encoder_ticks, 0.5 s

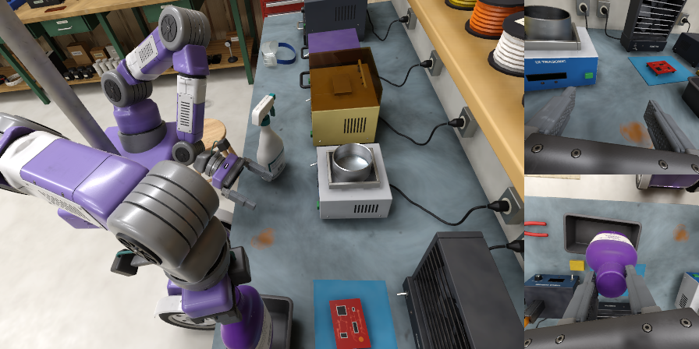R joints 29 29 10 52 156 -92 144, 463 -473 1210, -1 0 -100, -23 97 0, 38. L joints -22 59 16 131 22 -74 148, 445 -125 1002, 85 -36 -38, -39 -92 0, 94. Torso joints 293. Camera 590 -604 1635, -17 63 -75, 98 7 -16
2381,2377,2167,2641,3824,1000,3685,38,1796,2721,2230,3534,2297,1202,3735,94,293

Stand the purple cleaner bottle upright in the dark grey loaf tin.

2416,2370,2162,2771,3829,1126,3699,29,1797,2720,2230,3536,2297,1200,3736,94,293
